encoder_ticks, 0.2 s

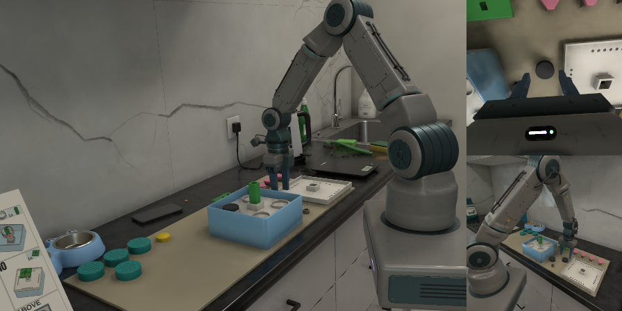R joints 58 35 19 113 -18 36 -2, 403 -313 58, -1 1 -100, -42 -91 -1, 56. Torso joints 554. Base. Camera 260 975 506, 21 -95 -25, -98 -20 -7
2706,2444,2268,3331,1840,2460,2026,56,554,0,0,2048

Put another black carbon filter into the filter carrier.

2701,2450,2263,3332,1836,2451,2030,56,554,0,0,2048
